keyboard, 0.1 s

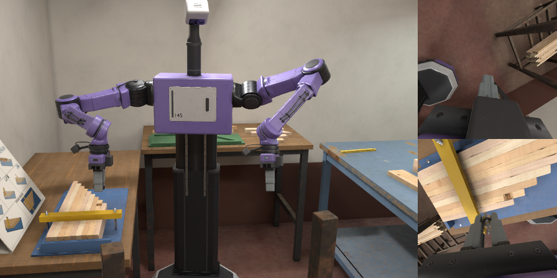R -379 562 1358, -2 99 -12, 0 12 99, 18. L 227 576 1399, 1 94 -33, -37 -30 -88, 0. Base. Camera 1530, 0 27 96, 100 -1 0

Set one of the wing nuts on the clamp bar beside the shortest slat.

R> d15 r1 s13 i2 q1 x18
